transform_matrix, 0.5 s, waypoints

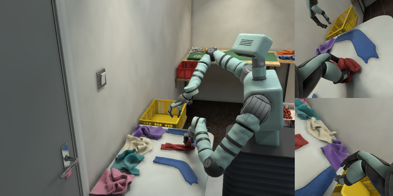R 508 -182 232, 0 0 -100, 100 9 0, 27, tips 13 20 104, 18 59 105, 3 59 105. L 383 16 141, -5 3 -100, -76 65 5, 4, tips 18 -38 101, 17 -69 108, 1 -41 106. Base. Camera 160 1434 997, 29 -89 -36, -95 -30 -3
right matrix: -0.093 0.996 0.003 0.508 0.996 0.093 -0.003 -0.182 -0.003 0.002 -1.000 0.232; gripper: 0.027; thumb: 0.013 0.020 0.104; index: 0.018 0.059 0.105; middle: 0.003 0.059 0.105
left matrix: -0.649 -0.759 -0.048 0.383 -0.760 0.649 0.026 0.016 0.011 0.053 -0.999 0.141; gripper: 0.004; thumb: 0.018 -0.038 0.101; index: 0.017 -0.069 0.108; middle: 0.001 -0.041 0.106
base: 0.000 0.000 0.000

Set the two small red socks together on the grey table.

right matrix: -0.093 0.996 0.003 0.508 0.996 0.093 -0.003 -0.182 -0.003 0.002 -1.000 0.233; gripper: 0.026; thumb: 0.013 0.020 0.105
left matrix: -0.576 -0.793 -0.198 0.389 -0.817 0.566 0.113 0.011 0.022 0.227 -0.974 0.146; gripper: 0.000; thumb: 0.015 -0.047 0.098; index: 0.017 -0.068 0.107; middle: 0.004 -0.031 0.101
